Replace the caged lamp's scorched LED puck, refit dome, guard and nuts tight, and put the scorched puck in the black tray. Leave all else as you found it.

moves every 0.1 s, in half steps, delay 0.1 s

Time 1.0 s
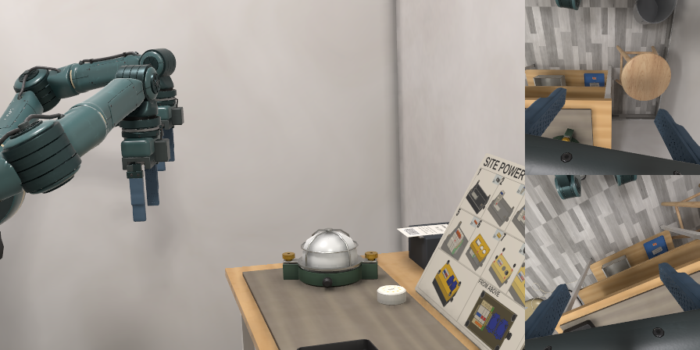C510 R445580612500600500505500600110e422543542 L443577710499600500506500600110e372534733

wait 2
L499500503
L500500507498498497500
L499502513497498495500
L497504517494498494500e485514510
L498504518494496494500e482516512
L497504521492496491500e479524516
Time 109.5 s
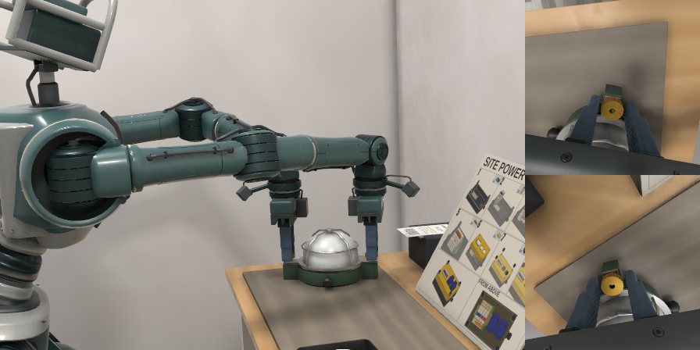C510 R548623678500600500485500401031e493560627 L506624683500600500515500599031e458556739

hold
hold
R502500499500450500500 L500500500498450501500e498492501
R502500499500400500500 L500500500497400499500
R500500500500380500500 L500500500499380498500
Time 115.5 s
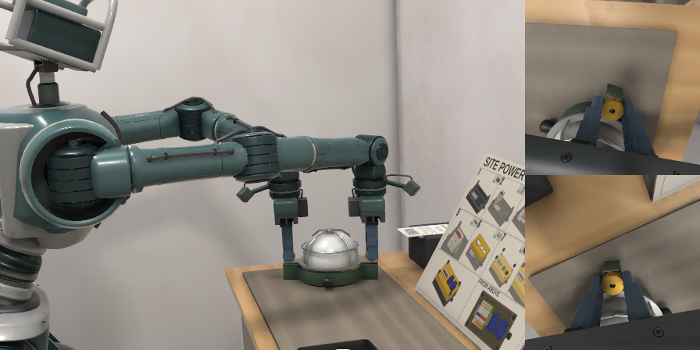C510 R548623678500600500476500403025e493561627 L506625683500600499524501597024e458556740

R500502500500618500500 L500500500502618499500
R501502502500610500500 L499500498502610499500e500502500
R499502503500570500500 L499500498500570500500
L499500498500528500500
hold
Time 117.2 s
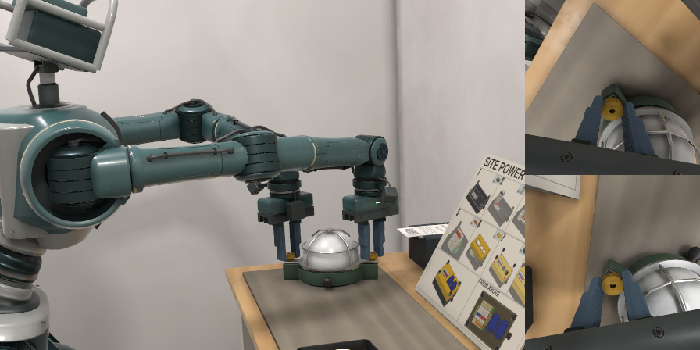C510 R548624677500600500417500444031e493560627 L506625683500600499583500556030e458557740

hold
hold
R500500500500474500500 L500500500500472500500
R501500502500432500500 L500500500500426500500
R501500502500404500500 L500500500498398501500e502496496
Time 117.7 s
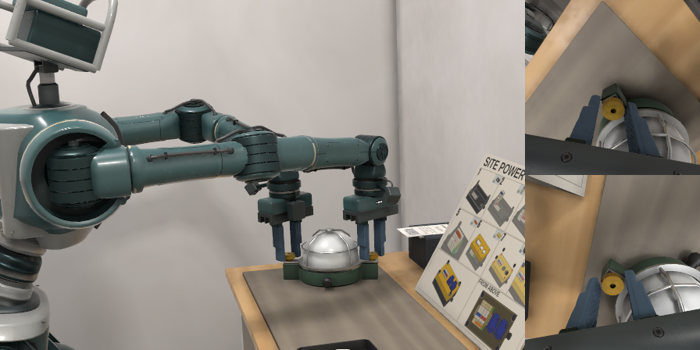C510 R548623677500600500432500427031e493561627 L506625683500600500567500575031e458557740

R500500500500396500500 L500500500498390501484
R500500500500394500500 L500500500500416500500
R500500500500394500484 L499500498500460500500
R500502500500448500500
R500502500500532500500
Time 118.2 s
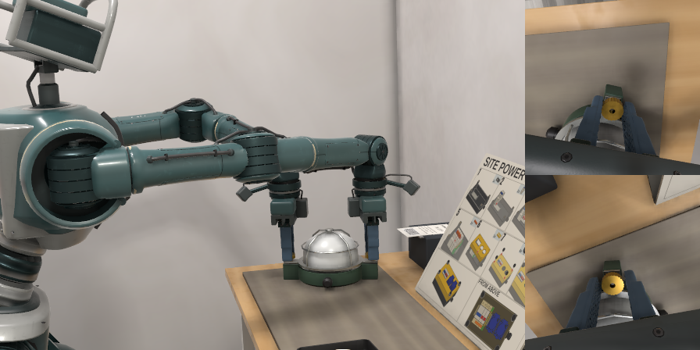C510 R548623678500600500508500400025e493561627 L506625683500600500515500599025e458556739

R500500500500588500500
R500500500500606500500
R500500500500580500500
R500500500500538500500
hold
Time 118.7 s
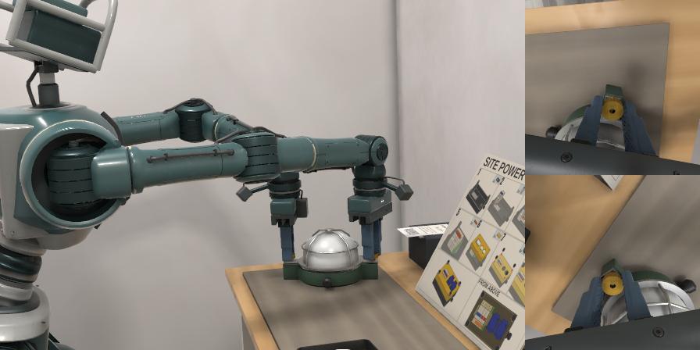C510 R548624677500600499446500416024e493561627 L506625683500600500515500599025e458556739

hold
R500500500500502500510 L500500500498500501510
R500500500500502500508 L500500500498500501507
L500500500500500500500
hold
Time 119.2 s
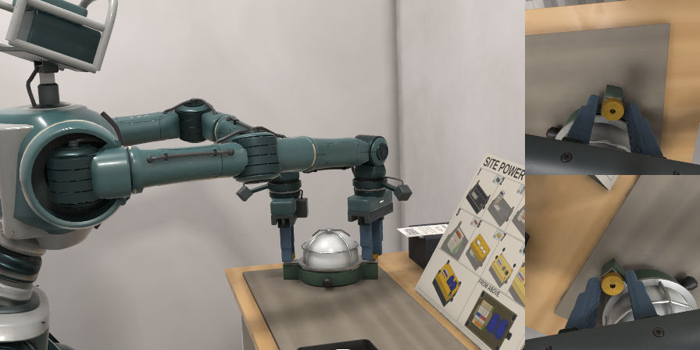C510 R548623677500600499445500417032e493561627 L506625683500600500515500599035e458556739

R500494500500500500504 L500494500
R500470500 L500472500
R500444500 L498448501500500500504e497470502
R498424497 L499430503e493460504
R492420488502500499524 L498424508500500500528e489458509
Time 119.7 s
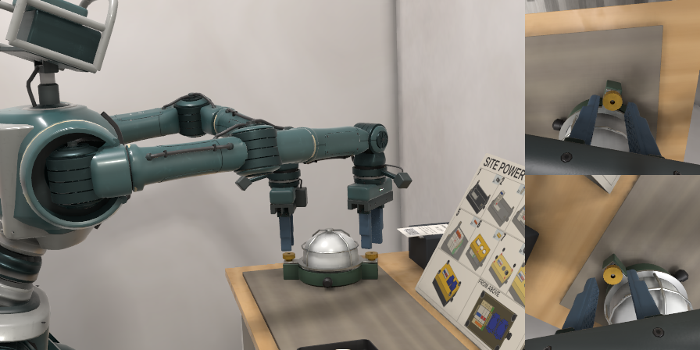C510 R548613677500600499445500417036e493555626 L505615683500600500515500599036e457551740

R481426464 L496426527e482462524
R471434440 L490430547e476468537
R463444426 L488438565e468472550
R460452421 L487448575e465476552
R463462429 L488458570e466482546
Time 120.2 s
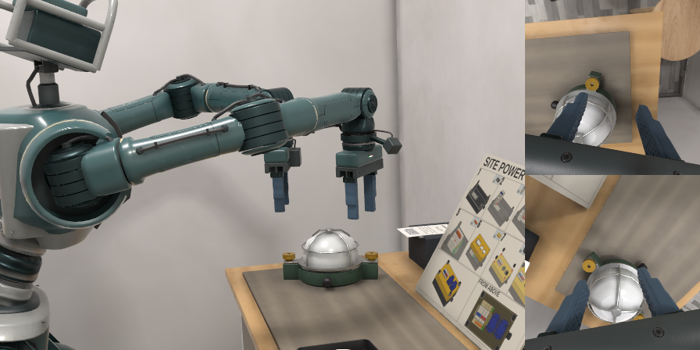C510 R541596662501600500445501417060e495543601 L503597696500600500515500599060e450542750

R472470442 L491466556e473486535
R484484468 L495482529
hold
hold
hold
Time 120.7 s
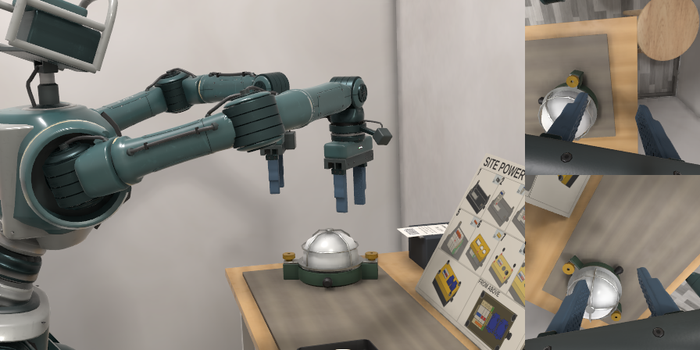C510 R537592654501600500445500417060e494541591 L502593704500600500515500599060e447541755

hold
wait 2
R503502501
hold
R500500500
hold
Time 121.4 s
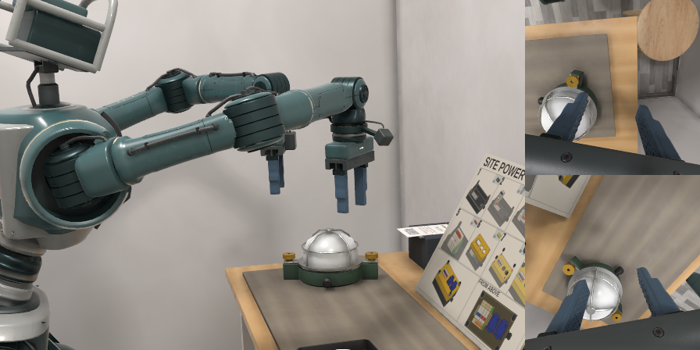C510 R537592654500600500445500417060e494541592 L502593704500600500515500599060e447541755

hold
hold
hold
hold
hold
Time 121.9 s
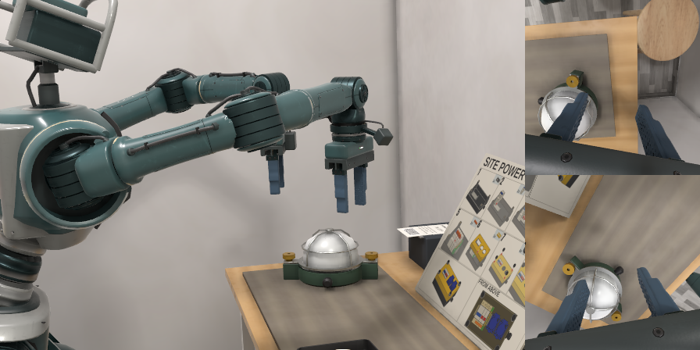C510 R537592654501600500445500417060e494541592 L502593704500600500515500599060e447541755

hold
hold
hold
hold
hold
